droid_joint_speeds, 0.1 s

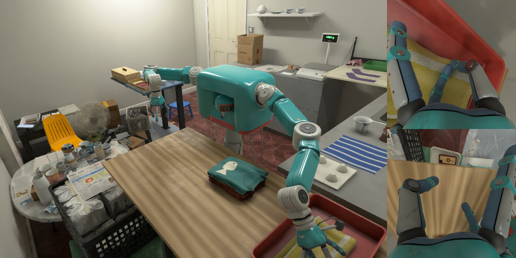R joints 70 74 -55 128 98 -95 -70, 353 -270 157, -1 -1 -100, -77 64 0, 61, tips 0 -37 124, 93 0 111, 0 37 123, -96 0 108. L joints 45 73 -49 48 -131 64 76, 471 802 47, 11 64 -76, 13 75 65, 0, tips 0 6 122, 86 0 116, 0 -5 123, -86 0 116. Torso joints 474. Base. Camera 1005 943 760, -53 -71 -46, -78 62 -7

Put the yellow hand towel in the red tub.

[0.00, 0.00, 0.00, 0.00, 0.00, 0.00, 0.00, 0.51, 0.000, 0.000, 0.000, 0.000, 0.000, 0.000, 0.000, 0.000, 0.000, 0.000, 0.000, 0.000, -0.06, -0.01, -0.01, 0.08, -0.03, -0.01, 0.11, 1.00, 0.000, -0.109, -0.080, 0.000, 0.000, 0.010, 0.000, 0.141, -0.130, 0.020, 0.000, 0.000, 0.000, 0.000, 0.000, 0.00]
